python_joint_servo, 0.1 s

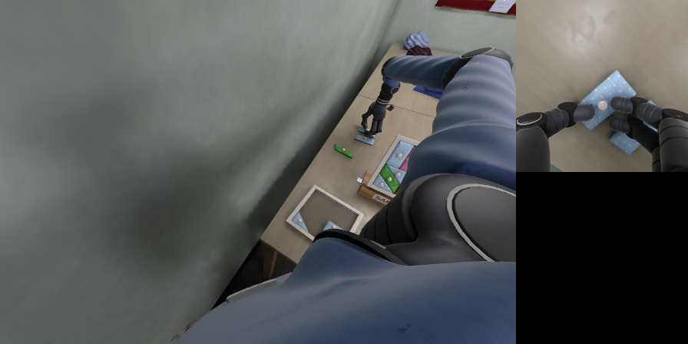R joints 90 72 -123 45 -66 23 -88, 576 -1042 16, 0 1 -100, -90 43 1, 20, tips 0 -22 159, 15 21 160, -15 20 160. Torso joints 711. Base. Head -30 51. Camera 121 -49 746, 54 -31 -78, -50 -87 0
arm.servo_j([1.576, 1.264, -2.143, 0.780, -1.149, 0.395, -1.529])
arm.gripper.move(0.020)
arm.move_thumb(0.000, -0.022, 0.159)
arm.move_index(0.015, 0.021, 0.160)
arm.move_middle(-0.015, 0.020, 0.160)
torso.move(0.711)
base.move(0.000, 0.000, 0.000)
head.move(-0.524, 0.891)

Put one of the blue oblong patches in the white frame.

arm.servo_j([1.566, 1.266, -2.139, 0.785, -1.139, 0.393, -1.523])
